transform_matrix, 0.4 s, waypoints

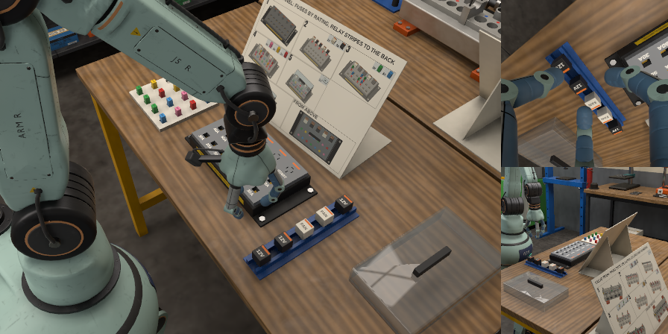R 245 -152 159, 0 1 -100, 97 22 1, 46, tips 0 -32 147, 27 16 147, -27 15 146. Base. Camera -138 -516 861, 48 45 -76, 68 -73 0
matrix: -0.225 0.974 0.004 0.245 0.974 0.225 0.009 -0.152 0.007 0.006 -1.000 0.159; gripper: 0.046; thumb: 0.000 -0.032 0.147; index: 0.027 0.016 0.147; middle: -0.027 0.015 0.146
base: 0.000 0.000 0.000

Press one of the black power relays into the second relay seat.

matrix: 0.177 0.984 0.007 0.233 0.984 -0.177 -0.007 -0.199 -0.006 0.008 -1.000 0.076; gripper: 0.047; index: 0.027 0.016 0.146; middle: -0.027 0.016 0.146
